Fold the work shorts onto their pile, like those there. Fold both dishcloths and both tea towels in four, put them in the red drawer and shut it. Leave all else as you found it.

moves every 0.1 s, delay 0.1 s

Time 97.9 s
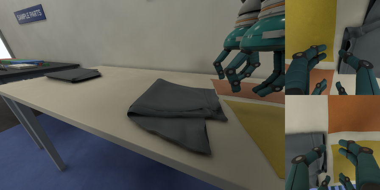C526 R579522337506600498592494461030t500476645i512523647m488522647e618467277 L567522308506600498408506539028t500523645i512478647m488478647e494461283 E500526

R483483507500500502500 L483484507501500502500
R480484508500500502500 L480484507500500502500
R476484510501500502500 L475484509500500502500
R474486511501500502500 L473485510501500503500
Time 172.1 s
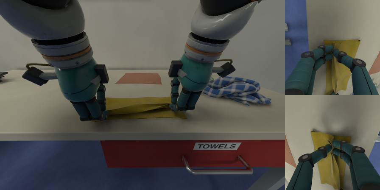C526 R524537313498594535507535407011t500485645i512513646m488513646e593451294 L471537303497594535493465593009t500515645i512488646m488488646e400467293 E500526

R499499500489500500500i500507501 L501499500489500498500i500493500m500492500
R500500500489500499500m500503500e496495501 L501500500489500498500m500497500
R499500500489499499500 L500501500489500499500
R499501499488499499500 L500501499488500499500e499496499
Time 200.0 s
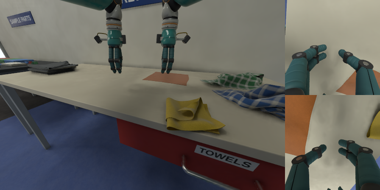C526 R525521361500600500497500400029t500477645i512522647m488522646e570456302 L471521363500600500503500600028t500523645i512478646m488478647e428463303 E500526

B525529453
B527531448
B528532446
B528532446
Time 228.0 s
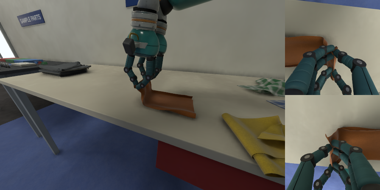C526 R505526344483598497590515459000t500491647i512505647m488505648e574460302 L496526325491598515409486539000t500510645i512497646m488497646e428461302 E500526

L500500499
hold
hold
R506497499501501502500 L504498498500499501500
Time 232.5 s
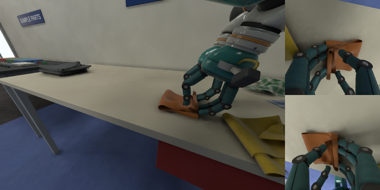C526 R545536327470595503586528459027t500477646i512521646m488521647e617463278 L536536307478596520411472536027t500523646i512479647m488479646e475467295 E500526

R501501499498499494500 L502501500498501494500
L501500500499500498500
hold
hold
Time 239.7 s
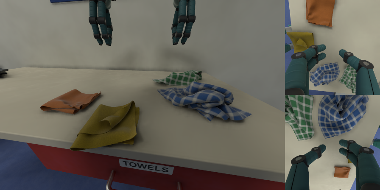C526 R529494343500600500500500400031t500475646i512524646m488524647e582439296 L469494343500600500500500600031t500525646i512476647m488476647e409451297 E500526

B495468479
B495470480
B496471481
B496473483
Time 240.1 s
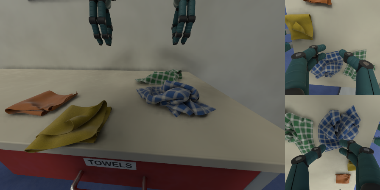C526 R529494343500600500500500400031t500475646i512524646m488524647e583439295 L469494343500600500500500600031t500525646i512476647m488476647e410451297 E500526

B497476485
B497479486
B497483488
B498486491
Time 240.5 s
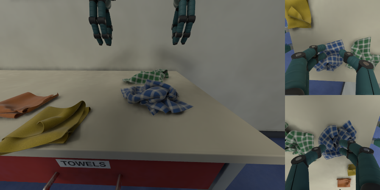C526 R529494343500600500500500400031t500475646i512524646m488524647e584439295 L469494343500600500500500600031t500525646i512476647m488476647e410451297 E500526

B499489493
B499492495
B499496497
hold
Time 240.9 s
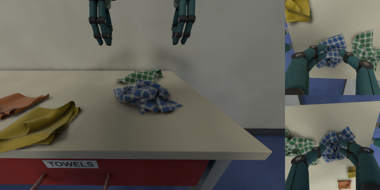C526 R529494343500600500500500400031t500475646i512524646m488524647e585439294 L469494343500600500500500600031t500525646i512476647m488476647e412451297 E500526

hold
hold
hold
hold
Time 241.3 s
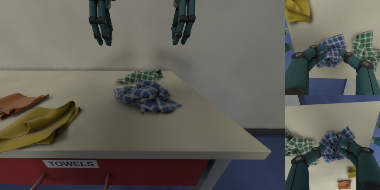C526 R529494343500600500500500400031t500475646i512524646m488524647e585439294 L469494343500600500500500600031t500525646i512476647m488476647e412451297 E500526

hold
hold
R500503500499504500500 L500503501500499500500
R500506500499508501500 L501506502500498500500
R499509500499512502500 L501510504499496500500
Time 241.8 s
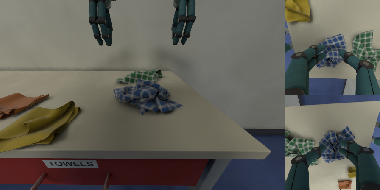C526 R529495343500600499496499400031t500475646i512524646m488524647e585439295 L469495343500600500499500600031t500525646i512476647m488476647e412452297 E500526

R498511500498516502500 L501512505499495500500
R499513500497517502500 L501513505500495500500
R499513500498517502500 L501513505500494500500
R499513500498518502500 L501513505499494500500
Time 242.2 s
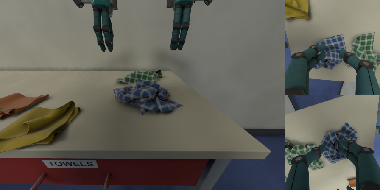C526 R528499343497600497476496403031t500475646i512524646m488524647e586441295 L469499345500600499492501600031t500525646i512476647m488476647e413454298 E500526

R499513499498518502500 L501513505499495499500
R499513500498517502500 L501513505500495499500
R498512500497517502500 L500513505500494500500
R498512499497517502500 L501513505500494500500
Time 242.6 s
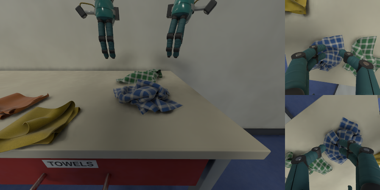C526 R527505343492600495448492415031t500475646i512524646m488524647e587445295 L470506348501600498483502598031t500525646i512476647m488476647e415458299 E500526

R499513499498517502500 L501513506500495500500
R499513500498517502500 L501513505499495500500
R499513500498517502500 L501513505499495500500
R499512499498518502500 L501513505500495500500
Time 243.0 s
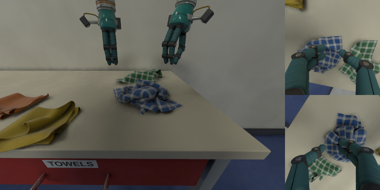C526 R527510342489599494430488430031t500475646i512524646m488524647e588446296 L470511350501600497475503597031t500525646i512476647m488476647e416460300 E500526

R499512499498518502500 L501513505500494500500
R499512500498517502500 L501513505500495500500
R499513500498517502500 L501513505499495500500
R498513499498517502500 L501513505499494499500
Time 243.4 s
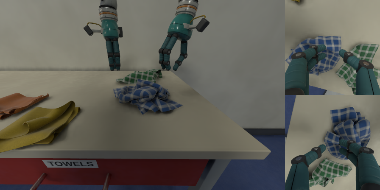C526 R526517342484599495412484455031t500475646i512524646m488524647e590449295 L470517352501600496467504594031t500525646i512476647m488476647e419463300 E500526

R499513499498517502500e503501499 L501513505500495499500
R499512499497517502500 L501512505500495500500
R498511499498516502500 L501512505500495500500
R499510500499513502500 L501509504500496500500
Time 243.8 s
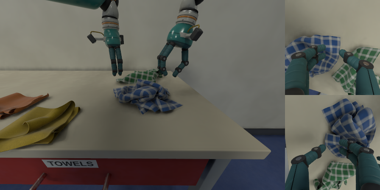C526 R525522342480598497404480480031t500475646i512524646m488524647e592450295 L471523354502600496459505591031t500525646i512476647m488476647e420466301 E500526

R500506500499509501500 L500507502500497500500
R500502500 L500503501
hold
hold
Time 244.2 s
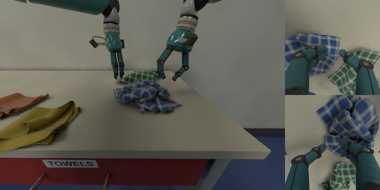C526 R525524342479598498403479491031t500475646i512524646m488524647e592451295 L471525355502600496456505590031t500525646i512476647m488476647e421467301 E500526

hold
R501504501 L500504500
R502508502 L500508501
R502513502 L500513501
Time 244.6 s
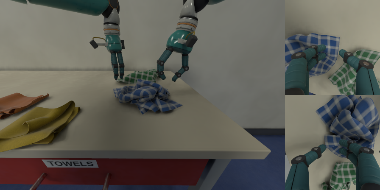C526 R525526342479598498403479490031t500475646i512524646m488524647e592452295 L471527355502600496456505590031t500525646i512476647m488476647e421468301 E500526

R503516502500500499500 L500515502
R502518502 L500517501
R501517502500500499500 L500517500
R501517501 L501517500
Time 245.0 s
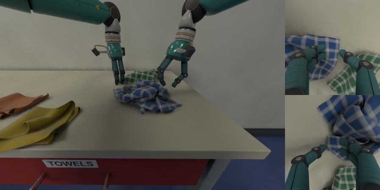C526 R526533343480598498403480490031t500475646i512524646m488524647e591456296 L471534356502600496456505590031t500525646i512476647m488476647e422472301 E500526

R500516500 L501517500
R500513500 L500513500
R500509500 L499508501
R500504500
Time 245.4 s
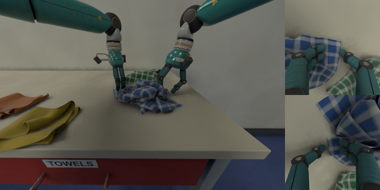C526 R526539343480598498403480490031t500475646i512524646m488524647e590459296 L471540356502600496456505590031t500524646i512476647m488476647e423474301 E500526

L500502499
Lt500501500
hold
Rt500504500i500496500m500496500 L500502500499500500500t500496500i500504500m500504500
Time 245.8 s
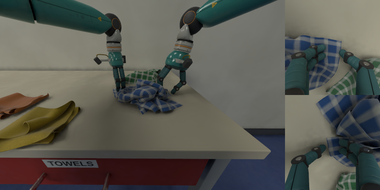C526 R526539343480598498402480490031t500475645i512524646m488524647e590459297 L471540356502600496456504590031t500525645i512476647m488476647e422475301 E500526

R498501500t500505500i500495500m500495500 L501502498t500495500i500505500m500505500
R497501500500500501500t500505500m500495500 L502502496i500505500m500505500
R496501500500500502500t500505500i500495500m500495500 L501502496t500495500i500505500m500505500
R497501500t500505500i500495500m500495500 L501502496t500495500i500505500m500505500
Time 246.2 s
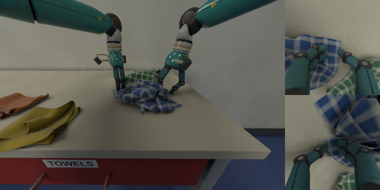C526 R525540343479598498403479490020t500481645i512518646m488518647e590459297 L472540355502600496456505590022t500520645i512482647m488482647e422475301 E500526

R497501500500500501500t500505500i500495500m500495500 L501502496t500495500i500505500m500505500
R497501500t500505500i500495500m500495500 L501502496t500495500i500505500m500505500
R497501500500500501500t500504500i500495500m500495500 L501502496t500495500i500505500m500505500
R497501500500500502500t500504500i500495500m500495500 L501502497t500495500i500505500m500505500
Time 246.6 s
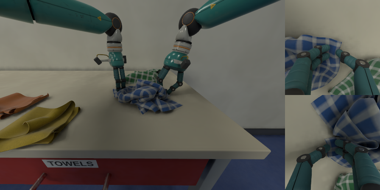C526 R524540343478598498403478490009t500487645i512513647m488513647e590460297 L472540354502600496456505590012t500516645i512487647m488487647e422475301 E500526

R497501500t500504500i500495500m500494500 L501502497t500495500i500506500m500505500
R497501499500500501500t500504500i500495500m500494500 L502502496t500495500i500506500m500505500
Rt500504500i500495500m500494500 Lt500495500i500506500m500505500
R499500500t500504500i500495500m500494499 L500502498t500495500i500506500m500505500
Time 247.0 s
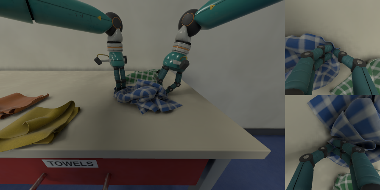C526 R523540343476597498403476490000t500492645i512507647m488507647e590460297 L473540353502600496456505590000t500510646i512494647m488493647e421475301 E500526

Rt500505500i500494500m500493499 Lt500495500i500506500m500506500
R499501500t500506500i500494499m500494499 Lt500494499m500506499
Rt500505498i500495498m500495498 Lt500495498i500505498m500505498
Rt500510495i500491496m500491496 Lt500490495i500508496m500508496
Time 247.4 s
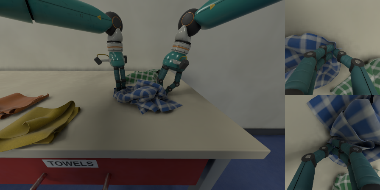C526 R523540343476597498403476490000t500493647i512506648m488505648e590460297 L473540353502600496456505590000t500509647i512496648m488494648e421475301 E500526

Rt500513494i500488495m500488495 Lt500486494i500511495m500511495
Rt500513494 Lt500486494
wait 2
R501497500500497499500 L499499498500501500500
R501492500502493498500 L499493497501501501500
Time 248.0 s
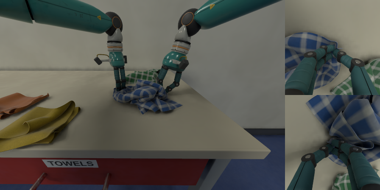C526 R522540343476597498404476490000t500493647i512505648m488503648e590460297 L473540353502600496456505590000t500509646i512497647m488494648e421475301 E500526

R500485501503489497500 L500485497502502501500
R501480500504487496500 L500480497502503501500
R501478500505485495500 L500478497502503501500i500506497
R502479500504485495500 L500478496502503501500
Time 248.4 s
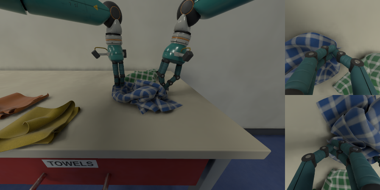C526 R523531343482598500407483469000t500493646i512505648m488499646e589455297 L473532351500600499460501592000t500507646i512500646m488495648e418470300 E500526

R502479500503485495500m500494497 L499479496502504501500
R502479501503484496500 L499478497502505500500
R502479501503484497500 L499479496501506500500
R503479500503484497500 L499479496501506501500
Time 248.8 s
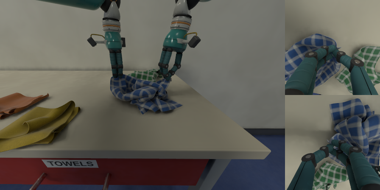C526 R524522343488599501416490447000t500493646i512505648m488499646e588450296 L472522349500600502467498594000t500507646i512500646m488495648e416465300 E500526

R503479499503484497500 L500479496502505501500
R503479500503484497500 L500479496502505500500
R503479500503484497500e500485496 L499478497502506500500
R503479500503485497500e500486496 L499479497502506500500
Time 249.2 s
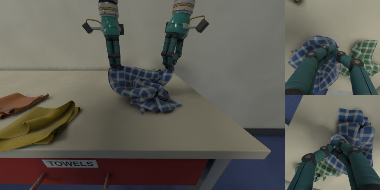C526 R525514343492600502430496429000t500494646i512505648m488499646e588447296 L472513348500600505474495596000t500507646i512500646m488495648e414461299 E500526

R504479500503485497500 L499479496502505501500
R505479500503484497500 L499479496502505501500
R505479499503484496500 L499480496501505500500
R505479499504484496500 L499479496501505500500
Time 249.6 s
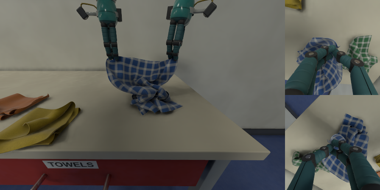C526 R528504343496600506451503413000t500494646i512505648m488499646e589441293 L472504346499600508483492598000t500507646i512500646m488495648e412456298 E500526

R505479500503484497500 L499478497502506500500
R506479500503484497500 L499479496502506501500
R506478500503484497500 L499479496502505501500
R506479499503485497500 L499478496502505500500
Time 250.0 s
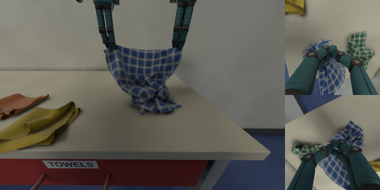C526 R530495343498599510472509404000t500494646i512505648m488499646e590438292 L471495345499599511491489599000t500506646i512502645m488494648e411452297 E500526

R506479499503485497500 L499478496502506500500
R506479499503485497500 L499480497502505501500
R505485499502488498500 L499485498501504501500
R504490500501492498500 L500489498501503500500
